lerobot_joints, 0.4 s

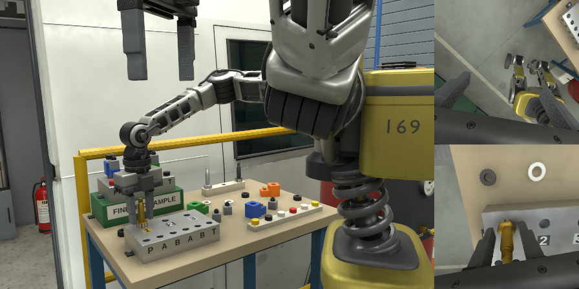R joints 94 11 -116 76 -79 67 87, 487 -38 72, -1 0 -100, -44 -90 0, 37. L joints 16 129 27 126 -33 96 -136, 225 257 412, 0 0 -100, 0 -100 0, 110. Torso joints 445. Base. Camera 0 643 391, 37 -91 -17, -93 -37 -2
{"right_j1.pos": 93.9, "right_j2.pos": 11.4, "right_j3.pos": -115.7, "right_j4.pos": 76.3, "right_j5.pos": -79.3, "right_j6.pos": 67.0, "right_j7.pos": 87.5, "right_grip.pos": 34, "left_j1.pos": 16.0, "left_j2.pos": 129.1, "left_j3.pos": 27.1, "left_j4.pos": 126.3, "left_j5.pos": -32.8, "left_j6.pos": 96.4, "left_j7.pos": -135.8, "left_grip.pos": 100, "t1.pos": 445.5, "forward.pos": 0.0, "left.pos": 0.0, "turn_left.pos": 0.0}

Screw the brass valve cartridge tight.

{"right_j1.pos": 91.8, "right_j2.pos": 12.2, "right_j3.pos": -112.9, "right_j4.pos": 76.2, "right_j5.pos": -82.2, "right_j6.pos": 68.7, "right_j7.pos": 36.6, "right_grip.pos": 34, "left_j1.pos": 16.0, "left_j2.pos": 129.1, "left_j3.pos": 27.1, "left_j4.pos": 126.2, "left_j5.pos": -32.8, "left_j6.pos": 96.5, "left_j7.pos": -135.9, "left_grip.pos": 100, "t1.pos": 445.5, "forward.pos": -0.1, "left.pos": 0.0, "turn_left.pos": 0.0}
